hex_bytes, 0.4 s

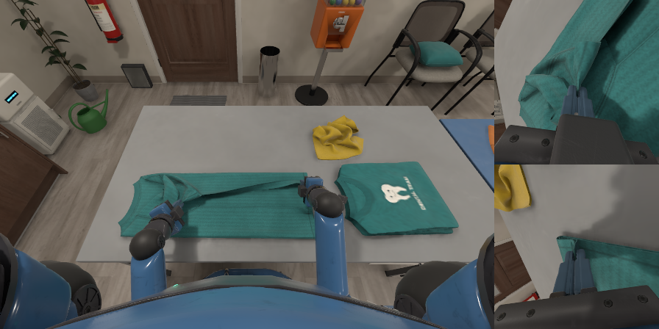R 220 677 369, -1 72 70, 0 70 -72, 4. L -243 664 276, 0 67 74, 50 64 -58, 4. Base. Head 0 56. Camera 1488, 0 83 56, 100 0 0

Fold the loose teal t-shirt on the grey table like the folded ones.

80180C806800800800FBF7F8810808800800800FA9800800800800800
